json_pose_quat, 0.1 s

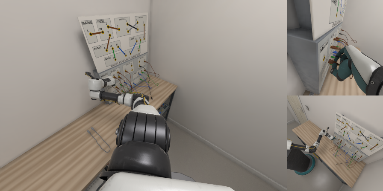R 358 -723 262, 27 -47 -84, -57 -78 26, 0, tips 19 35 106, 19 56 108, 7 45 63, -10 44 56, -22 42 51. Base. Head -84 43. Camera -1 -89 750, 8 -73 -68, -99 -11 0
{"arm": {"position": [0.358, -0.723, 0.262], "rotation": [0.199, 0.921, -0.266, 0.203], "gripper": 0.000, "thumb": [0.019, 0.035, 0.106], "index": [0.019, 0.056, 0.108], "middle": [0.007, 0.045, 0.063], "ring": [-0.010, 0.044, 0.056], "little": [-0.022, 0.042, 0.051]}, "base": [0.000, 0.000, 0.000], "head": [-1.464, 0.747]}

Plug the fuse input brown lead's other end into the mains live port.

{"arm": {"position": [0.357, -0.725, 0.260], "rotation": [0.193, 0.926, -0.262, 0.193], "thumb": [0.020, 0.043, 0.102], "index": [0.021, 0.047, 0.103], "ring": [-0.010, 0.044, 0.055], "little": [-0.022, 0.042, 0.050]}, "head": [-1.462, 0.747]}
